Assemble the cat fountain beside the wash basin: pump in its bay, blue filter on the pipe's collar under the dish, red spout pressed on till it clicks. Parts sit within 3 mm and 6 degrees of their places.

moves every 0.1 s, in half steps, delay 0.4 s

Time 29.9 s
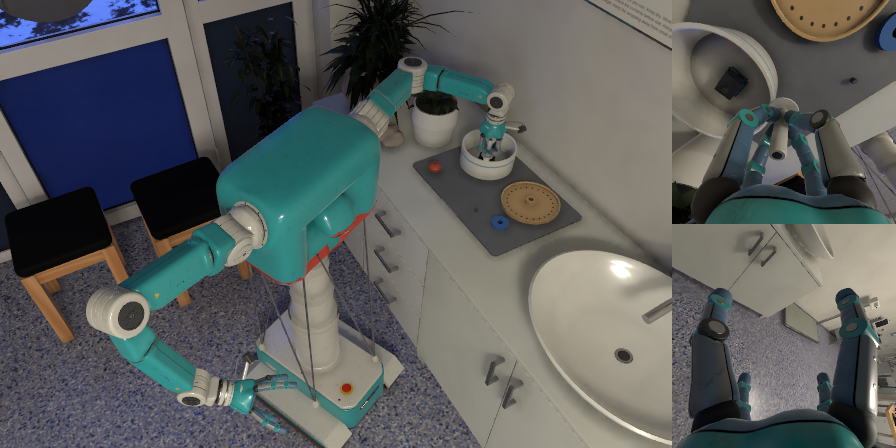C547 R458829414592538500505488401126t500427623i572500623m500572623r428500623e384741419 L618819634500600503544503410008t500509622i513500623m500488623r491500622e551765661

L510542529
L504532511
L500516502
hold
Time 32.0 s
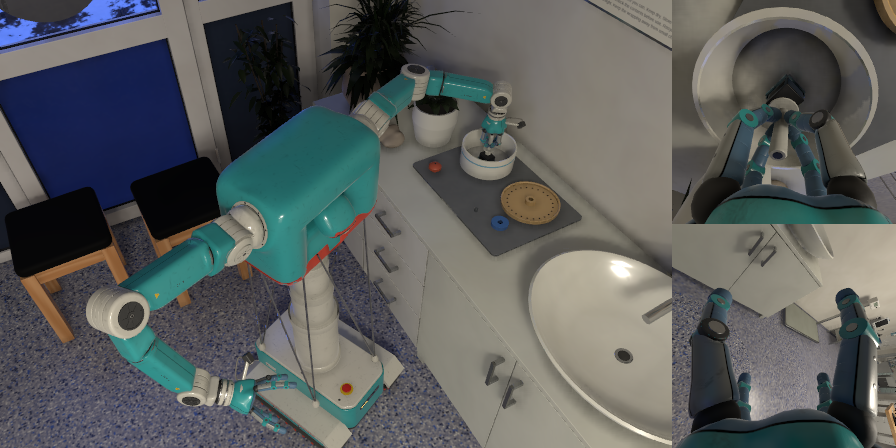C547 R458829414592538500505488401126t500427623i572500623m500572623r428500623e383741419 L626834657501600506545504411008t500509622i513500623m500488623r491500622e553771660

Li475499484m502524483r521499487
Li475499483m502524483r521499487
Lt500493496i487499493m501513493r511499494
Lt500501500i499500500m500501500r501500500
Lt500502500i501500500m500499500r499500500
Lt500503500i502500500m500498500r497500500
Lt500503499i503500499m500497499r496500499
Lt500506500i505500499m500494499r492500499
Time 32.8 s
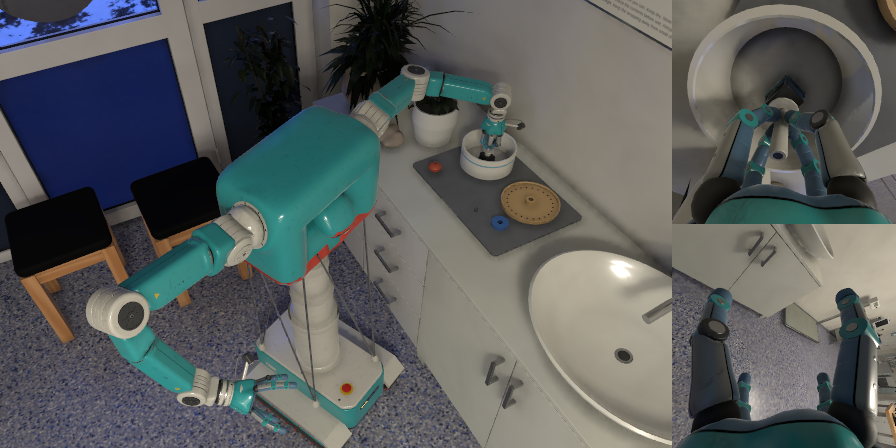C547 R458829414592538500505488401126t500427623i572500623m500572623r428500623e383741419 L626835657501600506545504411009t500510622i513500623m500487623r491500623e553771660

Lt500506501i505500500m500494500r492500501
Li503500500m500497500r494500501
hold
Lr499500500
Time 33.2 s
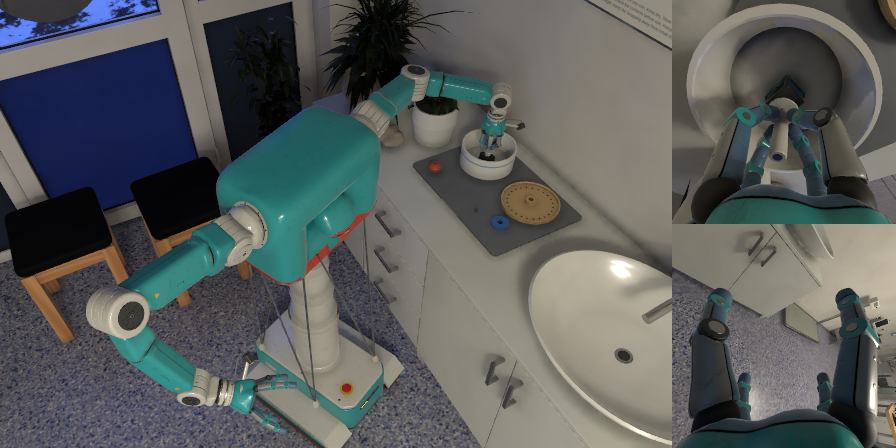C547 R458829414592538500505488401126t500427623i572500623m500572623r428500623e383741419 L626836657501600506545505411014t500513622i516500623m500485623r488500623e553771660

Lt500501500
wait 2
L500476500t500509500i508500500m500492500r491500500
L500452500t500517500i517500500m500484500r483500500
L499430494503500497500t500524500i524500500m500476500r476500500e488470509
L498422481506502491500t500521500i523500500m500477500r477500500e483470512
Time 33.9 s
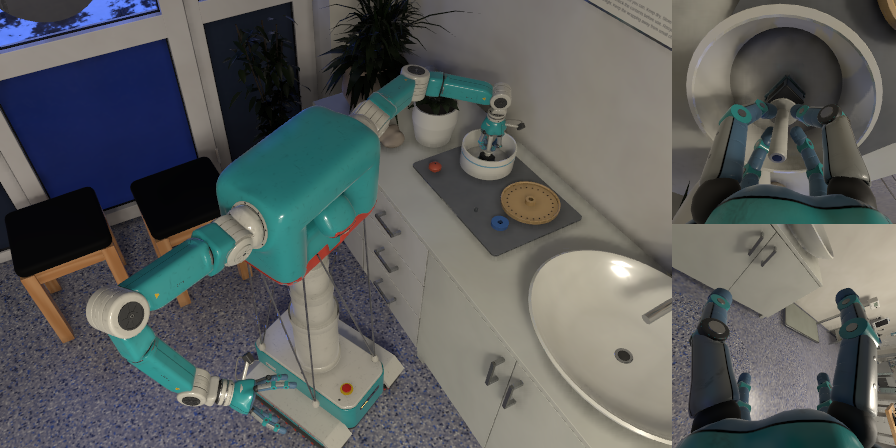C547 R458829414592538500505488401126t500427623i572500623m500572623r428500623e383741419 L626836657501600506545504411025t500519623i520500623m500480623r481500623e553771660

L498440456510506482500e474484515
L495468431515510473500r492500500e472498514
L496486419515512469500
L497492417514512468500t500501500
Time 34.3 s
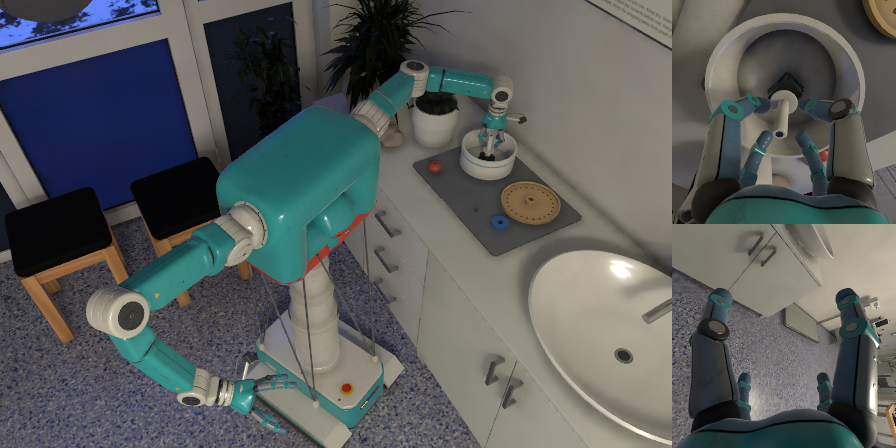C547 R458829414592538500505488401126t500427623i572500623m500572623r428500623e383741419 L626829657502600506545504411045t500530623i529500623m500471623r471500623e552767661

L497494417512510468500
L495496417510510467500
L495496417508512467500
L497498417505514468500
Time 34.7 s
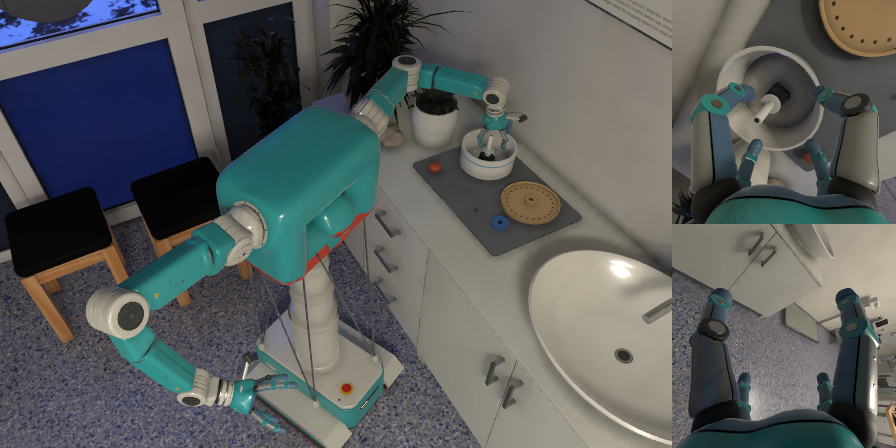C547 R458829414592538500505488401126t500427623i572500623m500572623r428500623e383741419 L625818643521596515539506408081t500547623i547500623m500453623r453500623e547765664

L498498411499514477500
L497500405494516490500
L497502407490516506500
L499506414489514520500
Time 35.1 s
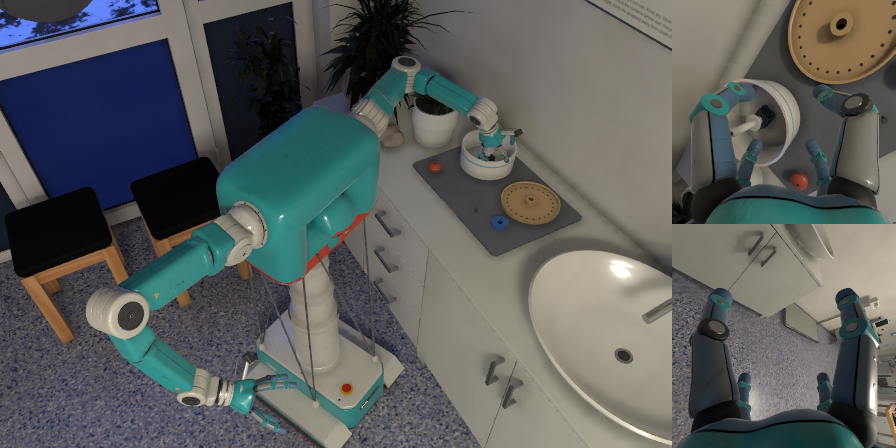C547 R458829414592538500505488401126t500427623i572500623m500572623r428500623e383741419 L625818627543588520534504406082t500548623i548500623m500452623r453500623e546766664

L500516422489512528500
L500524430490512533500
L500536438492512535500
L500548445494512536500
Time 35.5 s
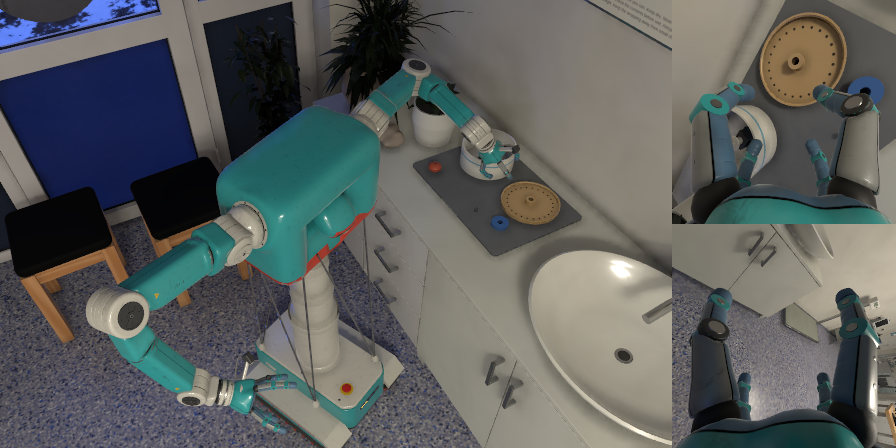C547 R458829414592538500505488401126t500427623i572500623m500572623r428500623e383741419 L624818605555583511522499403082t500548623i548500623m500452623r453500623e555766659

L501560453496510534500
L500566465498510534500
L499566477501510533500
L501558488500510527500
